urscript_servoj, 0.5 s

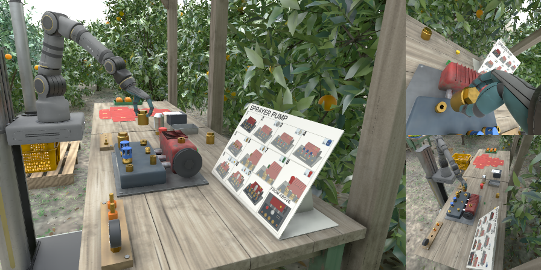R joints 45 10 5 116 10 17 -15, 421 -275 198, 1 0 -100, 82 -57 0, 36, tips 13 13 105, 20 62 105, 5 62 105. Torso joints 588. Base. Camera 265 -1363 412, 35 90 -27, 94 -35 3
servoj([0.7861, 0.1707, 0.0874, 2.0299, 0.1782, 0.2997, -0.2534])
rq_move(141)
set_thumb([0.013, 0.013, 0.105])
set_index([0.020, 0.062, 0.105])
set_middle([0.005, 0.062, 0.105])
set_torso([0.588])
set_base([0.000, 0.000, 0.0000])

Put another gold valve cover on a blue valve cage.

servoj([1.2845, 0.3180, 0.2424, 1.9431, 0.6719, 0.4014, -1.1042])
rq_move(188)
set_thumb([0.015, 0.042, 0.097])
set_index([0.018, 0.047, 0.101])
set_middle([0.005, 0.047, 0.100])
set_base([0.000, 0.000, 0.0003])
